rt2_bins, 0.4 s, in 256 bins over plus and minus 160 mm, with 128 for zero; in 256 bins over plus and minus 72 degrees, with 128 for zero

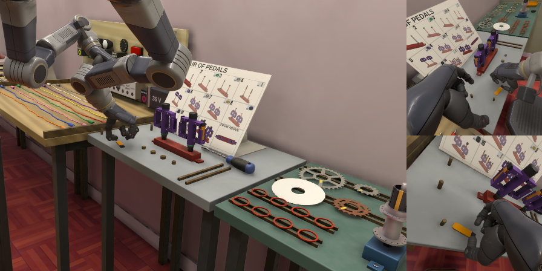R 353 126 17, 2 6 -100, 95 -32 0, 12, tips 17 27 106, 17 67 108, 7 43 72, -10 40 64, -22 39 56. L 381 265 178, -33 -33 -88, -71 70 0, 49, tips 16 -3 124, 15 -90 125, 7 -43 74, -10 -40 66, -22 -39 59. Base. Camera -272 -741 390, 73 61 -30, 66 -74 9

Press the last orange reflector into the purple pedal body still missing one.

0 128 126 131 152 120 130 220 128 128 128 128 127 128 128 128 129 128 128 129 128 128 129 128 128 128 128 128 128 126 128 128 128 128 128 128 128 128 128 128 128 128 128 128 128 128 128 128
